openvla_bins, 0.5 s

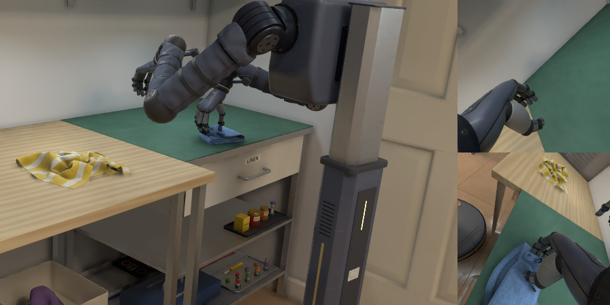R -52 -78 2003, 7 91 40, -77 31 -56, 39, tips 15 20 124, 21 74 125, 4 74 125, -12 71 122, -28 73 109. L -261 -192 1934, -19 91 38, 65 40 -64, 38, tips 16 -20 124, 21 -73 126, 4 -73 125, -12 -74 122, -27 -75 110. Base. Camera 1336, 9 -95 -28

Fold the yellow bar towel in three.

132 88 116 110 121 150 108 128 129 128 128 128 128 128 127 128 128 128 128 128 128 128 128 128 128 128 128 128 102 128 128 128 128 128 128 128 128 128 128 128 128 128 128 128 128 128 128
